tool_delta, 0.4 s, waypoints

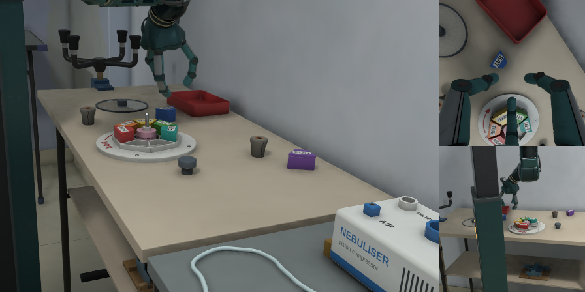R -97 235 1153, 17 95 26, 73 6 -68, 53, tips 0 -35 153, 30 17 153, -30 17 153. Base. Camera 338, 2 31 95, 100 -5 0

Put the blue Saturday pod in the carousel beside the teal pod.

R532458532489503453501t500500500i500500500m500500500
